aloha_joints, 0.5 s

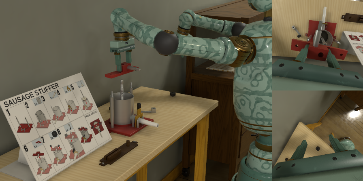R joints 92 11 -70 63 -144 109 38, 630 -51 195, 23 13 -96, -39 -90 -21, 71. L joints 128 70 -110 81 -128 133 150, 452 500 256, -8 -1 -100, -13 99 0, 54. Torso joints 329. Base. Camera -857 1685 727, 69 -66 -31, -69 -72 0
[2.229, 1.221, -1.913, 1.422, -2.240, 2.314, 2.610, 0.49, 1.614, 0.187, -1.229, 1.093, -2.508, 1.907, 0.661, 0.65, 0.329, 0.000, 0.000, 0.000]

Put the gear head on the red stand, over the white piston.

[2.235, 1.268, -1.925, 1.420, -2.276, 2.349, 2.666, 0.40, 1.614, 0.188, -1.229, 1.096, -2.508, 1.908, 0.662, 0.65, 0.329, 0.000, 0.000, 0.000]
